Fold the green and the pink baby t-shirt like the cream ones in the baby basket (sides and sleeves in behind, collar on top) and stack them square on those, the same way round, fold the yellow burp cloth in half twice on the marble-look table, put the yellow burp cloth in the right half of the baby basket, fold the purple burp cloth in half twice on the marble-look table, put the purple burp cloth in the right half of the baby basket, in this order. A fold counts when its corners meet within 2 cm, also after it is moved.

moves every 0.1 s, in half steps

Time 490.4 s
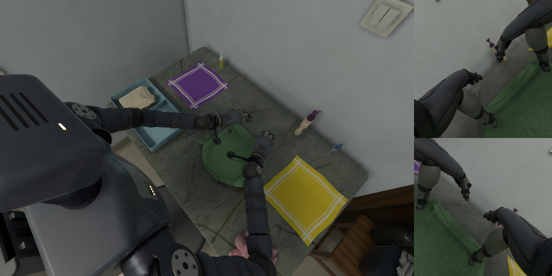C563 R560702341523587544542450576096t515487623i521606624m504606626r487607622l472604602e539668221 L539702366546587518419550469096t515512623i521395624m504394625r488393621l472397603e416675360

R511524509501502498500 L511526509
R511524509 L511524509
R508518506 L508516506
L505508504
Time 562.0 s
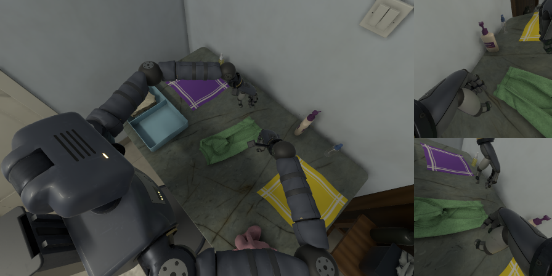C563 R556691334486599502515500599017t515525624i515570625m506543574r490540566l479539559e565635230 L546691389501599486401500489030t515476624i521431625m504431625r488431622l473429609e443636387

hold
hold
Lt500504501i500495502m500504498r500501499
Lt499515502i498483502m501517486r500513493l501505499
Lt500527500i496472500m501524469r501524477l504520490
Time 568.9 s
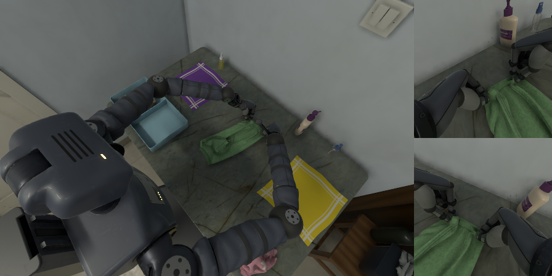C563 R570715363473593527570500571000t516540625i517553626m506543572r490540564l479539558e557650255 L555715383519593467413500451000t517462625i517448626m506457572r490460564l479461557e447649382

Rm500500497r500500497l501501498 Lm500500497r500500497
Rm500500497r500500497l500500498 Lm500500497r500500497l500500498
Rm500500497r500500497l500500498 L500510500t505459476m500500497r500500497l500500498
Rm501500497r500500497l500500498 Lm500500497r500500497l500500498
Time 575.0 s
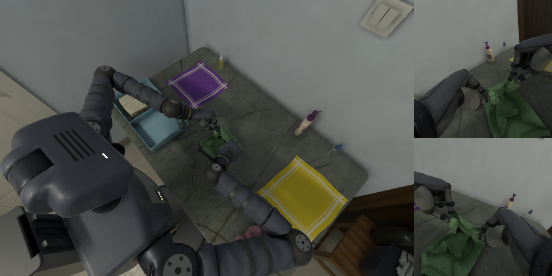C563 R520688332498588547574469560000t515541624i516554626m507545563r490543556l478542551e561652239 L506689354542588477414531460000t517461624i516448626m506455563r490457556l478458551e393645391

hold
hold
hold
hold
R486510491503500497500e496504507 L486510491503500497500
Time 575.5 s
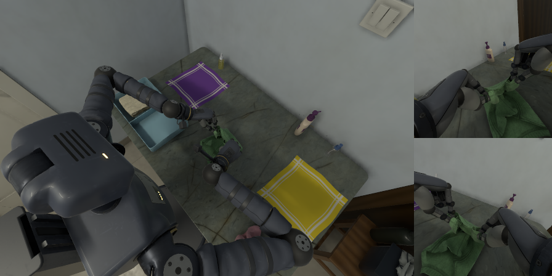C563 R520689332499588547574469560000t515541624i516554626m507545563r490543556l478542551e561652239 L506689354542588477414531460000t517461624i516448626m506455563r490457556l478458551e393645391

R473522482504502495500 L473522485502502494500
R467528483504502495500 L469528481502502494500
R470530483504502495500 L472530484502502494500
R473534482504502495500 L474534484502502494500e478516489
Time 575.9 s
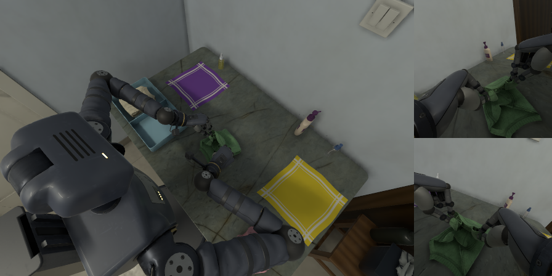C563 R513695328503587550573465558000t515541624i516554626m507545563r490543556l478542551e559658241 L500695350546586479415536462000t517461624i516448626m506455563r490457556l478458551e387649389

R476536485504502495500 L476536485
R479538488504502495500 L479536488503500497500
R481538489504502495500e485528508 L482536490502502494500
R485536490503502497500 L486536491502502494500
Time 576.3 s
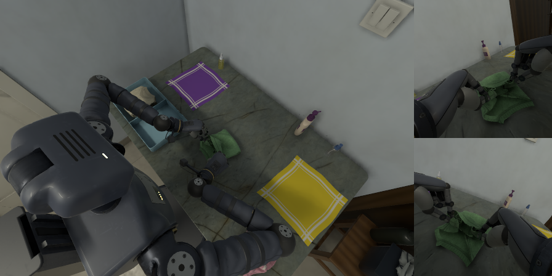C563 R509703325506585552573460556000t515541624i516554626m507545563r490543556l478542551e556666242 L495703348549585479416539464000t517460624i516448626m506455563r490457556l478458551e383653387

R488532493503502497500 L488532493
R491524495 L492524494503500497500
R495516496501500498500 L495518496
R498508499
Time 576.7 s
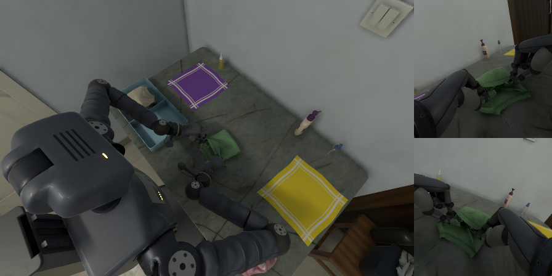C563 R507708324508584553572459555000t515541624i516554626m507545563r490543556l478542551e554670242 L494708347550584481416542464000t517460624i516447626m506455563r490457556l478458551e381657385

hold
hold
hold
hold
hold
hold
hold
hold
hold
hold
hold
hold
hold
hold
hold
hold
L500500500
hold
hold
hold
hold
hold
hold
hold
hold
hold
hold
hold
hold
hold
hold
hold
hold
hold
hold
hold
hold
hold
hold
hold
hold
hold
hold
hold
hold
hold
hold
hold
hold
hold
hold
hold
hold
Ri510456471
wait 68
Ri510456471
hold
hold
hold
hold
hold
hold
hold
hold
hold
hold
hold
hold
hold
hold
hold
hold
hold
hold
hold
hold
R497500497 L498500499
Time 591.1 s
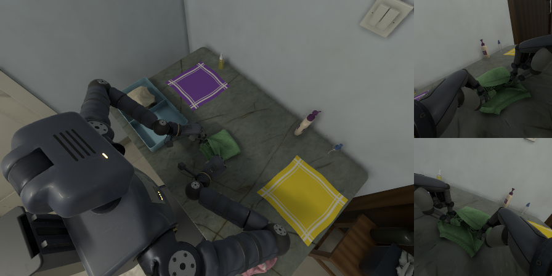C563 R507708324508584553573459555000t515541624i516554626m507545563r490543556l478542551e553670242 L494708347550584481416541464000t517460624i516447626m506455563r490457556l478458551e381657385

R495500496497500503500 L494500498497500503500
R493500496495500506500 L491500495496500507500
R491500495494500508500 L490498494498502509500
R488500493494500508500 L488498493497500510500
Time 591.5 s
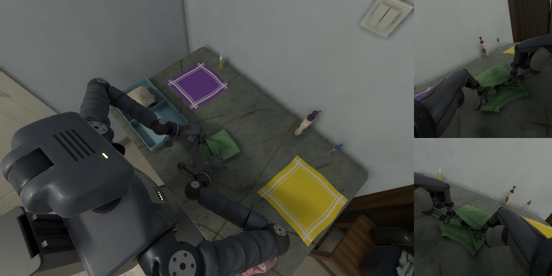C563 R506708323505586550574463556000t515541624i516554626m507545563r490543556l478542551e553670242 L492708346546586479414537464000t517460624i516447626m506455563r490457556l478458551e381656385

R486500491492500509500e499498507 L487500494495500512500
R487502494492500509500e499498507 L487502494494500510500
R488506495494500508500e497502503 L488504493495500509500
R490508494495500506500e497504500 L488508493498500509500
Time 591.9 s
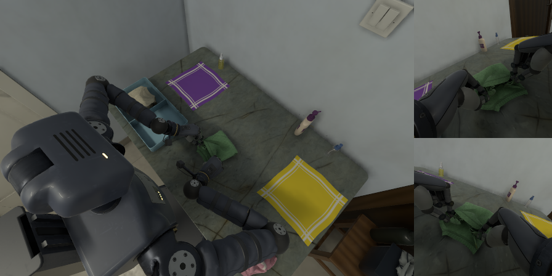C563 R503709322499589545576471558000t515541624i516554626m507545563r490543556l478542551e553670243 L489709344540589476412529462000t517460624i516447626m506455563r490457556l478458551e381653386

R492508494496500507500e497504497 L491510492498500506500
R495508496e498502499 L495508496499500504500i510542472
R497506497497500503500 L497506497499500504500
hold
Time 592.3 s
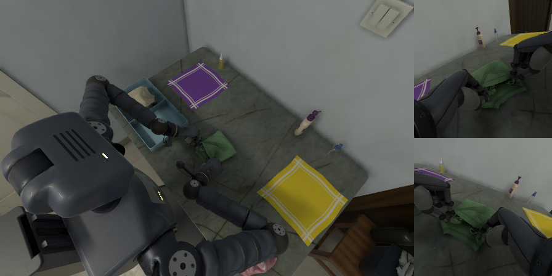C563 R501711321496590543577475558000t515542624i516554626m507545563r490543556l478542551e553671243 L488711343536590475411525462000t517460624i516447626m506455563r490457556l478458551e381653386

hold
hold
R500500500
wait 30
Ri510456471
hold
hold
hold
hold
hold
hold
R497500497t505538478i509459474 L497500497t503463479i509540475m500500501r499500500
R494498498t503521490i505476488m500499504r500500503l501498502 L494498498t501479489i505523488m500501504r500501504l500500502
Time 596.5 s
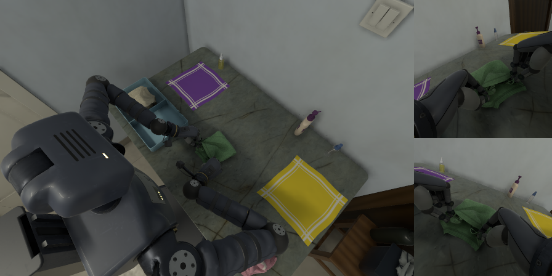C563 R501711320496590543577476558000t515541624i516554626m507545563r490543556l478542551e553671243 L487711343536590475411525462000t517460624i516447626m506455563r490457556l478458551e381653386

R493498496t500498498i500500497m500498508r500498508l501498506 L493496496t498501499i500499498m500502508r500502508l501503505
R493498496t500488500i499511499m500500507r500498506l501498507 L494498495t498511500i499488499m500500506r500501506l501502507
R494498495t500486501i499512499m500500505r500499503 L494498495t497512501i498487500m500500504
R495496496t500487501r500500502l500499503 L495498496t498511501i499487500m500500502r500500502l500500503
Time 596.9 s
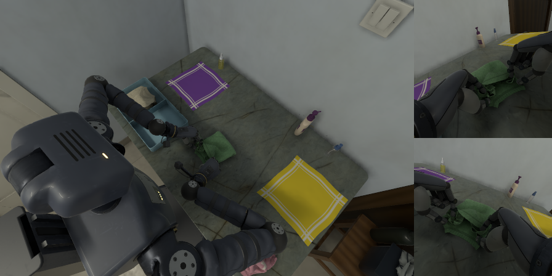C563 R500710320496590543577476559008t515530624i515564625m507544571r490541563l479539558e552672243 L486710342536590475411525462008t515470624i515437625m506456570r490459563l479461558e380653386

Rt500495500i500504500m500500502r500500502 L497498497t499504500i499496500m500500502r500500502l500500502
Rt500499500m500500502r500500502 Lm500500502r500500502
Rt500502500i500499500m500500502r500500502 Lt500499500m500500502r500500502
Lm500500502r500501501
Lr500501501
hold
Lm500500501
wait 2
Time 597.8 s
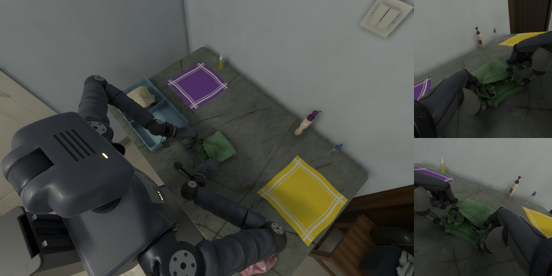C563 R499710320496590543577476559010t515529624i516565625m507543574r490541566l479539559e552672244 L486710342536590475411525462011t515471624i515434625m506456574r490460566l479461560e380653386

R497494497 L498494499
R495486496 L494484498
R495474493 L491474498
R498466493 L492468501499500502500
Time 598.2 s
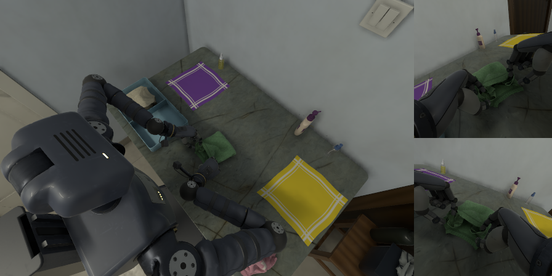C563 R499707319496590543577476558010t515529624i516565625m507543574r490541566l479539559e552672244 L484707341536590475411525462011t515471624i515434625m506456574r490460566l479461560e378651386

R507458495496500505500e513476503 L495458509498500506500
R515452497494500510500e519464495 L498450514495500512500
R521452497491500514500e523462485 L502452520494500513500
R525456498490500512500e522464480 L503456524494500513500
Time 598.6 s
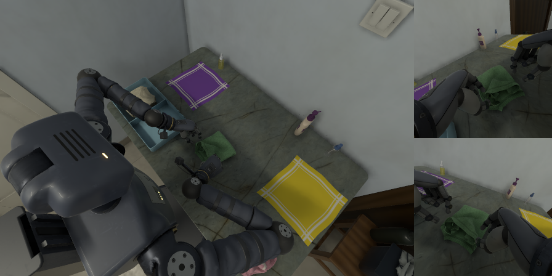C563 R501697318490591539579483559010t515529624i516565625m507543574r490541566l479539559e556665243 L484697344529591472409517461011t515471624i515434625m506456574r490460566l479461560e377644387

R528466500492500509500e519466477 L508466525494500513500
R530478502495500509500e517470470 L513478522494500510500
R533486504496498507500 L518486523496500507500
R538490508496498505500 L521490525498500506500e519486508
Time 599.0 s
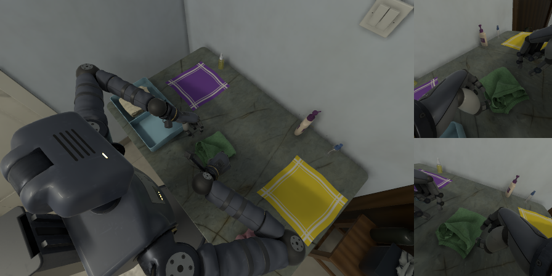C563 R508692318483592535579491560010t515529624i516565625m507543574r490541566l479539559e560658237 L486691350522592468408509461011t515471624i515434625m506456574r490460566l479461560e379639388

R541492514496498505500 L524492528498500506500
R544492516496498505500 L530492530498500506500
R548494517496498505500 L534494534498500506500
R551496520496498505500 L536496535499500504500
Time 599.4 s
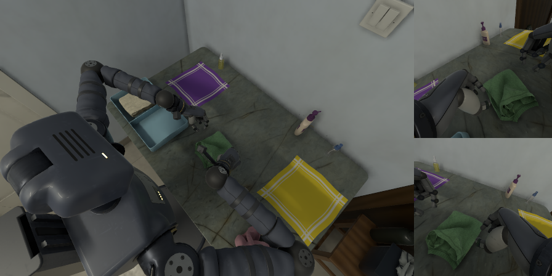C563 R517690321480593531579496562010t515529624i516565625m507543574r490541566l479539559e562654230 L492690356518592466408503461011t515471624i515434625m506456574r490460566l479461560e385637391

R549496520497498503500 L535498532499500504500
R543496520499498502500e506482487 L532498530497500503500
R532498514499500502500e505482494 L526498525499500502500
R524500509499500502500e502492494 L519498518
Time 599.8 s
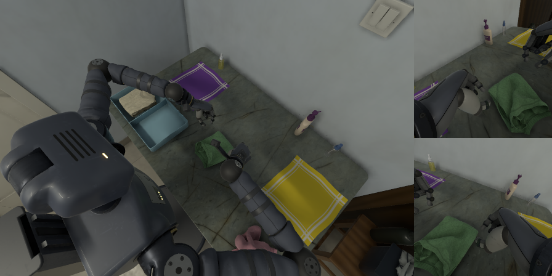C563 R527689325477593529578499563010t515529624i516565625m507543574r490541566l479539559e563650228 L499689363515592465408500461011t515471624i515434625m506456574r490460566l479461560e392637392

R512500505 L509498508
L502500501500500500500
R500500500
L500500500
Rt500494500i500506500 Lt500506500i500495500
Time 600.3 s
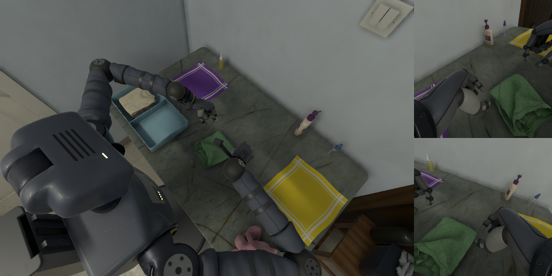C563 R528689326477593529578500563010t515529624i516565625m507543574r490541566l479539559e563650227 L500689364515592465408500461011t515471624i515434625m506456574r490460566l479461560e393637392

R500502506500496500500t500493500i500507500 L507502498502498501500t500507500i500494500
R502504513498492499500 L513504498
R506510518497488497500t500497500 L521508497500498500500
R506514524497484497500 L528514498502496501500
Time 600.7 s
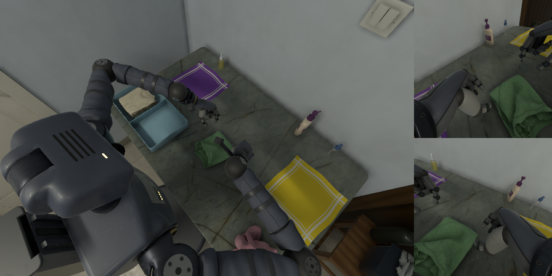C563 R529691328476593527574500567020t515522624i516572625m507543574r490541566l479539559e563650228 L503690363515593466408500460020t515478624i515429625m506456574r490460566l479461560e396638393

R507516529495480496500 L532518496
R507520529497476495500 L534522494502496501500
R507524526497476495500 L531524495502496501500
R503526524497476495500 L528526495503496500500e537510500
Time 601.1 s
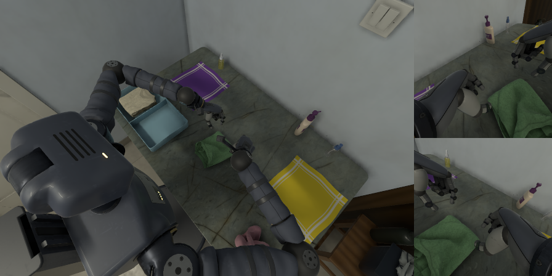C563 R530695334475595520562500579021t515522624i516572625m507543574r490541566l479539559e563650232 L510695362515593467410499457021t515478624i515428625m506456574r490460566l479461560e404641393

R502526523497476495500 L522528495503494500500
R501528517497478495500 L516528493502496501500
R498530512495482496500 L511530493502498501500
R495532509497488497500 L508532494503498500500
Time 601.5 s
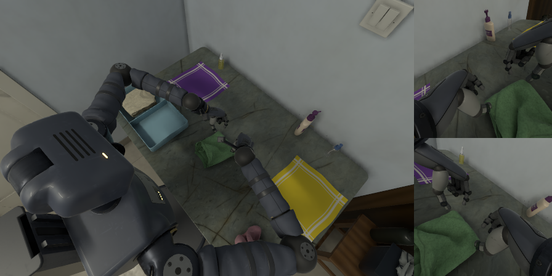C563 R530702338476596512547500588021t515522624i516572625m507543574r490541566l479539559e562651236 L514702361515594469411499455021t515478624i515428625m506456574r490460566l479461560e410644393

R495536506e496512507 L506536492
R495538503e496514505 L505540494
R495536503 L503538497
R497536503500500500500 L503534497
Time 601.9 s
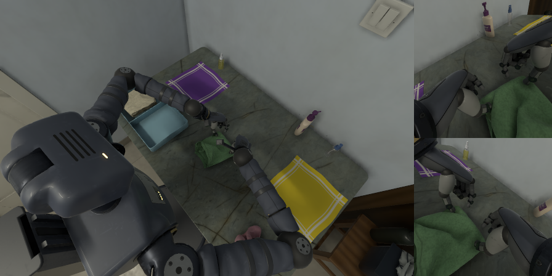C563 R529710339476597511545501589021t515522624i516572625m507543574r490541566l479539559e561654237 L515710360515594470411500454021t515478624i515428625m506456574r490460566l479461560e412649392

R499526502 L501526498
R500518500 L500518500
R500510500 L498510499
hold
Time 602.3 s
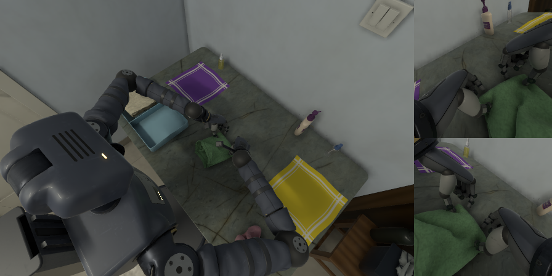C563 R529714339477597512545500589021t515522624i516572625m507543574r490541566l479539559e560656238 L516713360516594470411500454020t515478624i515428625m506456574r490460566l479461560e412651392

hold
Rt499499501
Lt500501501
hold
hold
R500504500 L500508500
hold
Rt499499500 Lt499501500
R501504498
Lt499502500
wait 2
Rt499498499
hold
Lt498501500
